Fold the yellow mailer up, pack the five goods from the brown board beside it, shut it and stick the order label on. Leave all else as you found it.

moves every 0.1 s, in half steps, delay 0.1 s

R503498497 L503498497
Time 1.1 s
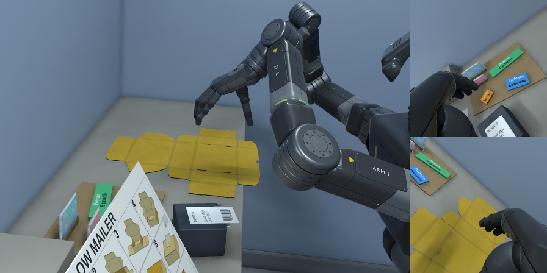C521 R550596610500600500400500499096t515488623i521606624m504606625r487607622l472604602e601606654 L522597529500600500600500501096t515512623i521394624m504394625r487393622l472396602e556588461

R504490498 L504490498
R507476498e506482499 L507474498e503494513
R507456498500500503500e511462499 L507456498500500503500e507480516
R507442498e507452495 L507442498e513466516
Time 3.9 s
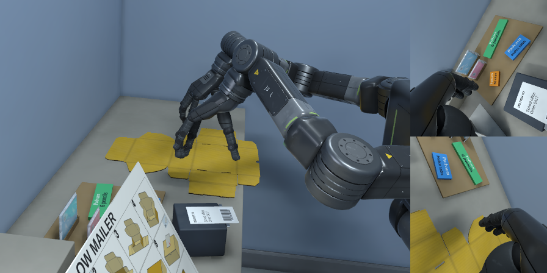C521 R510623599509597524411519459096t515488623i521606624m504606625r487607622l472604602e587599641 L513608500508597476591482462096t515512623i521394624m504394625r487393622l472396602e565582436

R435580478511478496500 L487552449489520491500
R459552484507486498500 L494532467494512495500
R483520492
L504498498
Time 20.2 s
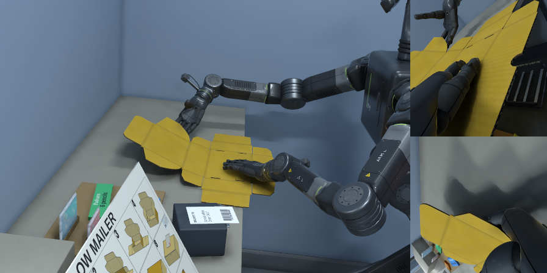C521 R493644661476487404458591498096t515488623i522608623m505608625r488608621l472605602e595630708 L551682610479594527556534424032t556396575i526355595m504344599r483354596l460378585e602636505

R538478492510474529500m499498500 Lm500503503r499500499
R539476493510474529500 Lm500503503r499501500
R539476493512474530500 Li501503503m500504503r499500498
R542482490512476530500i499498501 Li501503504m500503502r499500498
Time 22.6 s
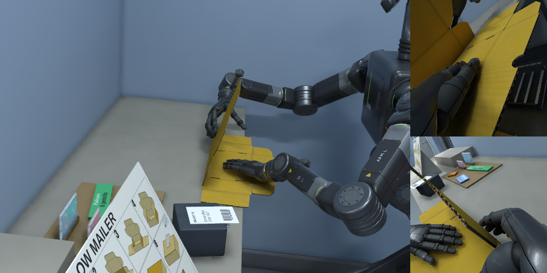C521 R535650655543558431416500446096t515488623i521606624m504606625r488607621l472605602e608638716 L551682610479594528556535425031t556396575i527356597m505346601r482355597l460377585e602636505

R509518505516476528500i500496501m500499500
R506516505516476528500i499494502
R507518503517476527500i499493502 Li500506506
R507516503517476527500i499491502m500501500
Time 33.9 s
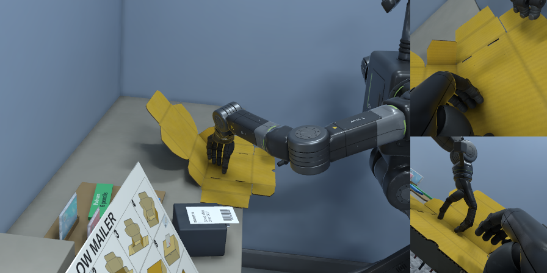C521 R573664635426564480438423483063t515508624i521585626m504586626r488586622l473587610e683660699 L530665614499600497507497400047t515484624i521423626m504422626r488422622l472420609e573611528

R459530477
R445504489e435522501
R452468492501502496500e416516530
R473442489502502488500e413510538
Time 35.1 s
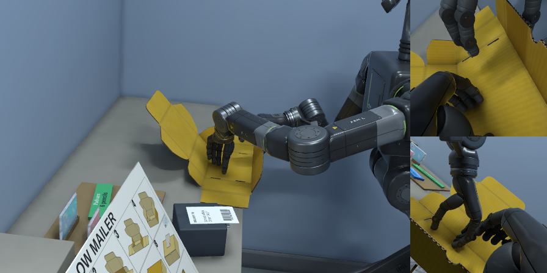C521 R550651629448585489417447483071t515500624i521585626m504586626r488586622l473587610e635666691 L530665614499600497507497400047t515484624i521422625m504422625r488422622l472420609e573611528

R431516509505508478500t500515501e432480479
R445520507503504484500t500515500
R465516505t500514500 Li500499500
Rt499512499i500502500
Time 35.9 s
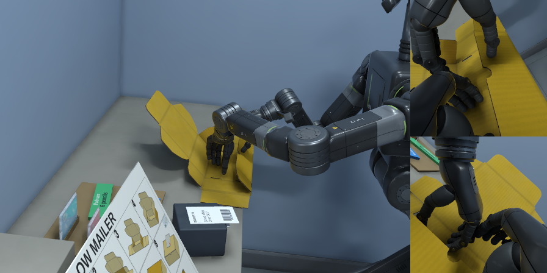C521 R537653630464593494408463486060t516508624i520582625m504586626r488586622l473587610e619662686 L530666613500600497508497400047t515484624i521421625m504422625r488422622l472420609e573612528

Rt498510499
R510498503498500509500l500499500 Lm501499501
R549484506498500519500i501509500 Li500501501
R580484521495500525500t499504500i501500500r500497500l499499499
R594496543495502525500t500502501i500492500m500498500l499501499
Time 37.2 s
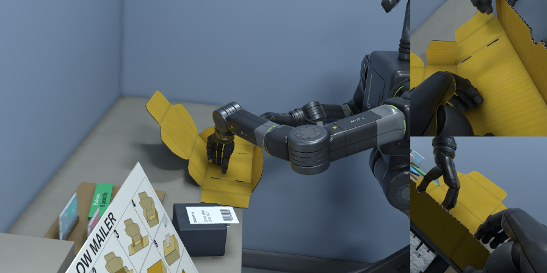C521 R562658657439577479427436475044t515519624i521577625m504580625r488578622l473580609e665646726 L530665614499600497507497400046t515484624i520423625m504422625r488422622l472420609e573611528

Li501499500m499499500
R493500499500500497500
R461498507503498490500
R427496513507498482500
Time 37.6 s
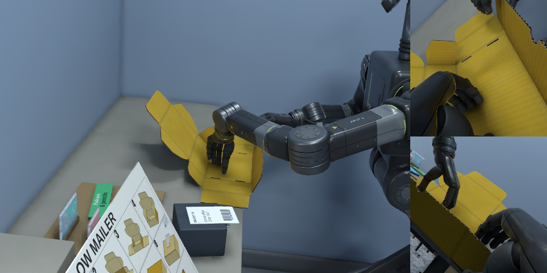C521 R561658657439577479427436476046t515516624i521577625m504578625r488578622l473580609e665646726 L530666614499600497507497400047t515484624i521423625m504422625r488422622l472420609e573611528

R413492502510502472500 Li501500501
R423490481511508468500 Lm500500501
R439490464510512465500
R453494457510514465500 Li501499501
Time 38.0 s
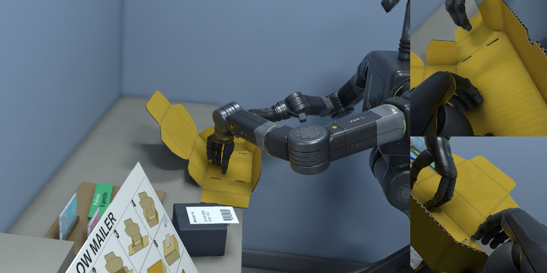C521 R547658657453587484417450474048t515514624i521578625m504578625r488578622l473580609e642643728 L530666614499600497507497400047t515484624i521423625m504422625r488422622l472420609e573611528

R468498454512514463500t500503500
R479502452510514462500
R489508450509512461500 Li501498501
R497512449509508461500t501503501
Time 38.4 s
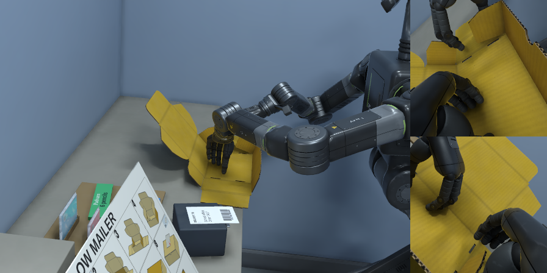C521 R541658649476597494405475480048t514515624i521578625m504578625r488578622l473580609e620647715 L530665614499600497507497400047t515484624i521423625m504422625r488422622l472420609e573611528

R509514454508504468500
R519514461505502475500t502502501 Li500498501
R515508479503502487500t502501500r500501500
R506502492t502500500
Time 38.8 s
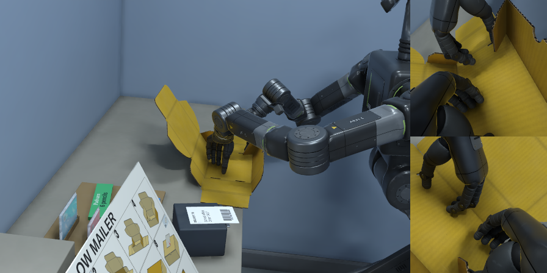C521 R543661640498600500402498483045t514518625i521578625m504578625r488578622l473580609e608647704 L530665614500600497507497400047t515484624i522423625m504422625r488422622l472420609e573611528

R501500498500500500500t502499500
Rt502498500
Rt502497499
hold
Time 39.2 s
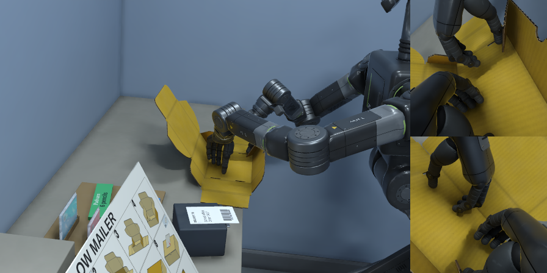C521 R544661639500600500401500483044t515518625i521578625m504578625r488578621l473580609e607647702 L530665614500600497507497400047t515484624i521423626m504422625r488422622l472420609e573611528

Rt501497499
Rt501497500
Li500498500
R502500501
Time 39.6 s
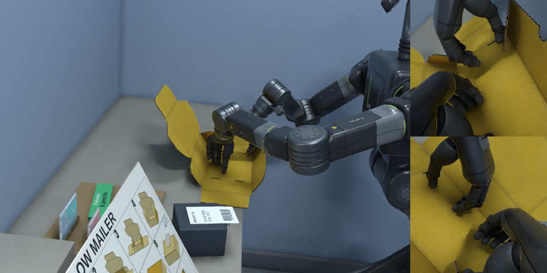C521 R544661639500600500401500483046t516517624i521578625m504578625r488578621l473580609e608647703 L530665614500600497507497400047t515484624i521423626m504422625r488422622l472420609e573611528

Rt500498501
hold
hold
Rt499498500
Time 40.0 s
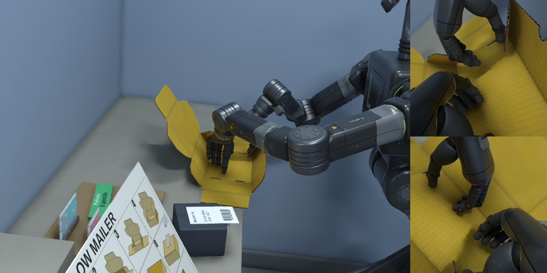C521 R544661639500600500401500483047t516516624i521578625m504578625r488579621l473580609e608647703 L530665614500600497507497400047t515484624i521422625m504422625r488422622l472420609e573611528

hold
R501498498e488478518 Li499498501
Re477456538
Rt500499500e471442546
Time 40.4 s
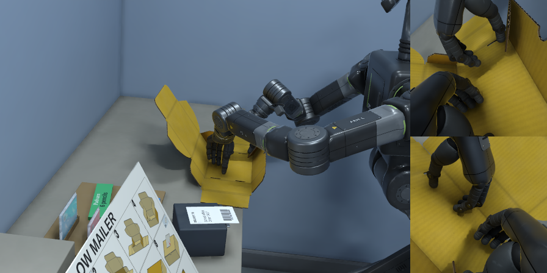C521 R545661639500600500401500483048t515515624i521578625m504578625r488579621l473580609e607646704 L530665614499600497507497400047t515484624i521422625m504422625r488422622l472420609e573611528

Re473440543 Lm501500500
Re475436537
Rt501500500e476434532
R499498502e479436529
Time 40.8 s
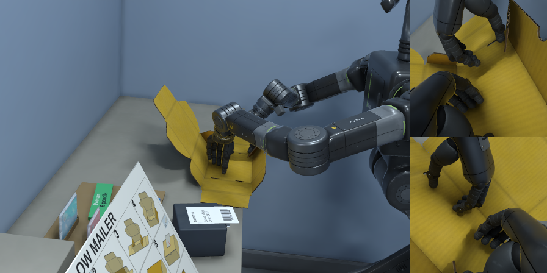C521 R545661639500600500401500483048t514515624i521578625m504578625r488578621l473580609e601634712 L530665614500600497507497400047t515484624i521422625m504422625r488422622l472420609e573611528

R492488519497500510500e500452538 Li500497500
R482474542494500526500t501500500r500499500e531472554
R487472551494496536500
R498474547491492539500 Li500498501m500501501
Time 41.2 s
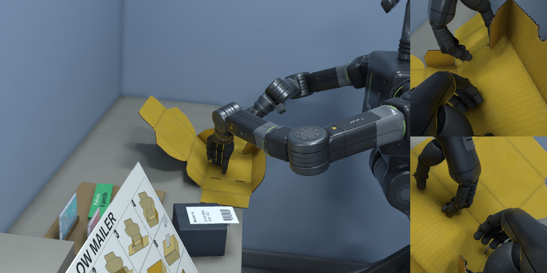C521 R542658644489599498402489483047t515515624i521578625m504578625r488578621l473580609e602624720 L530666614500600497507497400047t515484624i521422625m505422625r488422622l472420609e573612528

R510482539490490538500r500501500
R515486535491488536500 Lm499500501
R518490532492480532500
R515494530491472527500 Li501497501
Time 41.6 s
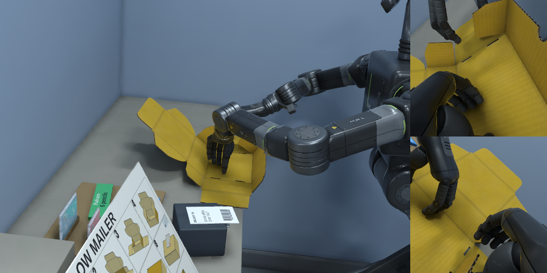C521 R543654652464593490410463477047t515515624i521578625m504578625r488578621l473580609e616624732 L530665614500600497507497400047t515484624i521423625m504423625r488422622l472420609e573611528

R512498530491468521500t500501500
R513502531491466518500
R517500539493464515500
R519500549493462512500 Li501496501
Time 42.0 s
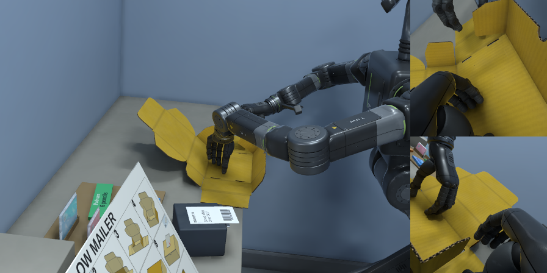C521 R546654658454586476424449461047t515516624i521578625m504578625r488578621l473580609e631618741 L530665614500600497507497400047t515484624i521423625m504423625r488422622l472420609e573611528

R520498558491460511500
R522498559490460510500
R522498562490462510500e529448515
R524502566490462510500e524468509 Lm500499500
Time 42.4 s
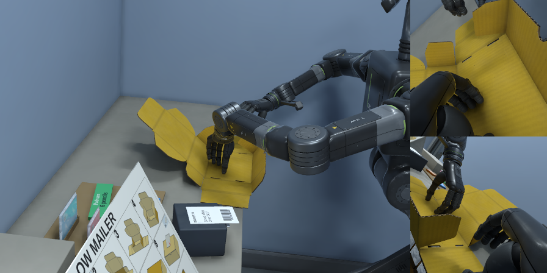C521 R550653669456580460441441446047t515516624i521578625m504578625r488578621l473580609e641606747 L530665614500600497507497400047t515484624i521423626m504423625r488422622l472420609e573611528

R529510569489460507500
R529512572488460506500
R529514572488462506500
R529514569488462506500
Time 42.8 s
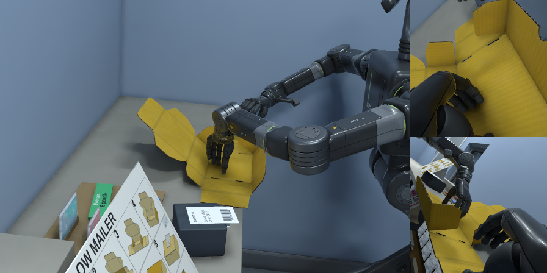C521 R556655683465574443460433437047t515516624i521578625m504578625r488578621l473580609e645601748 L530665614500600497507497400047t515484624i521422626m504422625r488422622l472420609e573611528

R519508549492472504500
Li500496500
hold
hold
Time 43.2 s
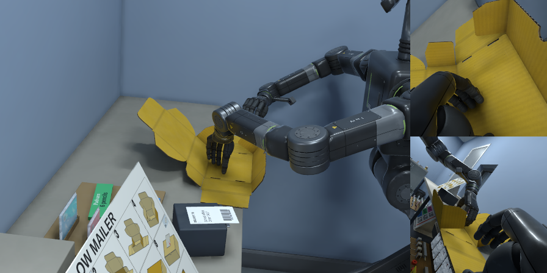C521 R560656691472571435472429435047t515516624i521578625m504578625r488578621l473580609e643603748 L530665614500600497507497400047t515484624i521423625m504422625r488422622l472420609e573611528

hold
hold
R498500499
R498500496 Li500496501
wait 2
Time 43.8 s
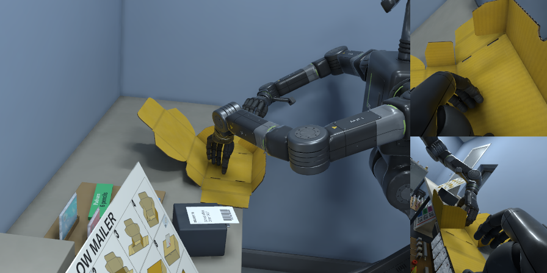C521 R560656691473571435472429435047t515516624i521578625m504578625r488578621l473580609e643603748 L530666614499600497507497400047t515484624i521422625m504422625r488422622l472420609e573611528

R498498499 Lm500500501
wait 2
R495544496502502501500 Li500496501
R490582490
R484580469500502500500
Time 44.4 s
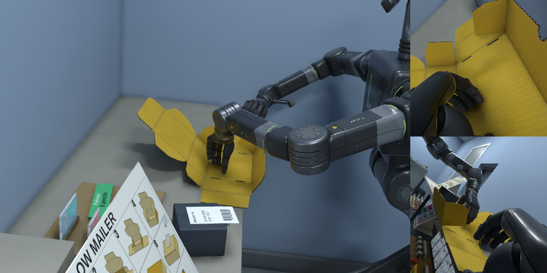C521 R560662691472571435472430435047t515516624i521578625m504578625r488578621l473580609e642604747 L530665614499600497507497400047t515484624i521422625m504422625r488422622l472420609e573611528

R479540450
R480508442
R483488448
R488468470
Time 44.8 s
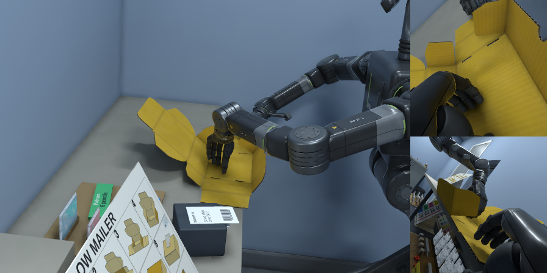C521 R556669681471571435471429435047t515516624i521578625m504578625r488578621l473580609e636612744 L530665614500600497507497400047t515484624i521423625m504422625r488422622l472420609e573611528

R493452487 Lm501500500
R494438495
R492428491t499500500
R489416476
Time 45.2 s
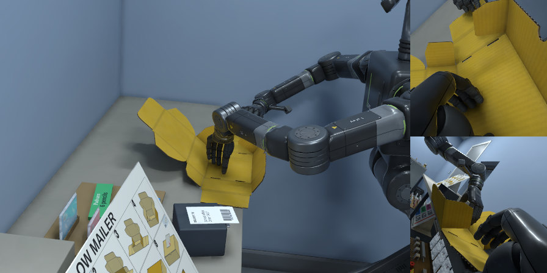C521 R554659679471571436471429435047t515516624i521578625m504578625r488578621l473580609e637609745 L530665614500600497507497400047t515484624i521422625m504422625r488422622l472420609e573611528

R486408460
R481410441
R475418429
R473432419
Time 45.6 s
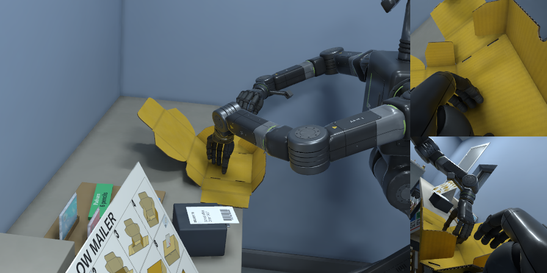C521 R551642670471571436471430435048t515514624i521578625m504578625r488578621l473580609e637604747 L530665614500600497507497400047t515484624i521422625m505422625r488422622l472420609e573611528

R474446415t500502500e453494488 Lm499500500
R478462416e450496485
R482474421t500503500
R489486450
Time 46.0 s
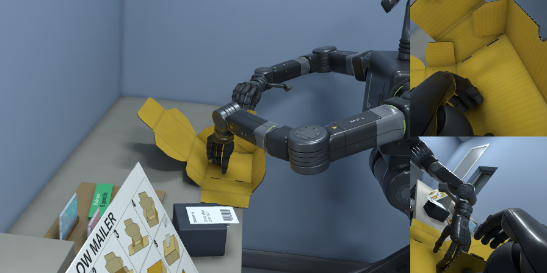C521 R547632654472571436471430435048t515515624i521578625m504578625r488578621l473580609e628602744 L530665614500600497507497400047t515484624i521422625m504422625r488422622l472420609e573611528

R495494478
hold
Rt500502500
hold
R517500495505506497500t500498500i500504500m500503500r500504500l500504500
